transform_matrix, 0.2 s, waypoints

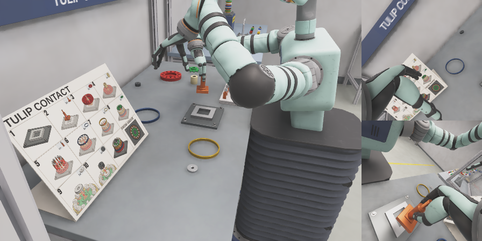R 404 46 166, -14 -6 -99, -34 94 -1, 6, tips 12 26 104, 13 52 105, 6 38 53. L 455 284 287, 0 0 -100, -100 0 0, 81, tips 13 10 103, 18 -89 104, 3 -89 105. Base. Camera 192 1031 563, 26 -82 -51, -95 -30 1
right matrix: -0.929 -0.342 -0.140 0.404 -0.337 0.940 -0.057 0.046 0.151 -0.006 -0.988 0.166; gripper: 0.006; thumb: 0.012 0.026 0.104; index: 0.013 0.052 0.105; middle: 0.006 0.038 0.053
left matrix: 0.002 -1.000 -0.002 0.455 -1.000 -0.002 -0.002 0.284 0.002 0.002 -1.000 0.287; gripper: 0.081; thumb: 0.013 0.010 0.103; index: 0.018 -0.089 0.104; middle: 0.003 -0.089 0.105
base: 0.000 0.000 0.000

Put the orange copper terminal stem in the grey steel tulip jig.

right matrix: -0.975 -0.171 -0.143 0.394 -0.169 0.985 -0.023 0.071 0.145 0.002 -0.989 0.136; gripper: 0.000; thumb: 0.015 0.046 0.097; index: 0.016 0.034 0.097
left matrix: 0.001 -1.000 -0.002 0.455 -1.000 -0.001 -0.003 0.284 0.003 0.002 -1.000 0.287
base: 0.000 0.000 0.001
